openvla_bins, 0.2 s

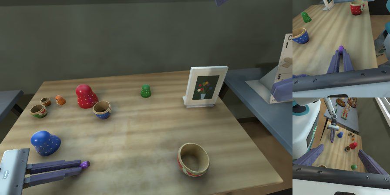R 107 -70 130, -78 36 52, -13 -90 42, 128. L -217 217 399, 74 16 65, 42 64 -64, 12. Base. Head -11 45. Camera 452, 0 -71 -71

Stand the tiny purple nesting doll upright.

128 128 128 128 128 128 255 128 128 128 128 128 128 16 128 128 128 128 128
